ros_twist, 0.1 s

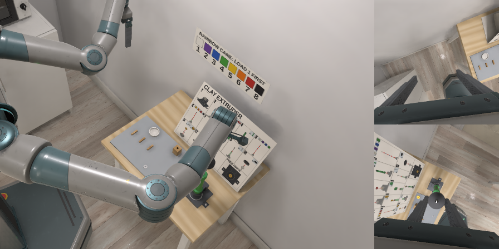R 677 -424 305, 0 0 -100, -87 -49 0, 53. L 675 308 310, 0 0 -100, 0 -100 0, 128. Base. Camera 146 -857 1434, 39 44 -81, 85 -51 13

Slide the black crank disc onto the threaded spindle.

right_twist: {linear: {x: 0.001, y: 0.001, z: -0.017}, angular: {x: 0.00, y: 0.00, z: 0.00}}
right_gripper: {position: 0.043}
left_twist: {linear: {x: 0.000, y: 0.000, z: 0.000}, angular: {x: 0.00, y: 0.00, z: 0.00}}
left_gripper: {position: 0.128}
cmd_vel: {linear: {x: 0.000, y: 0.000}, angular: {z: 0.00}}
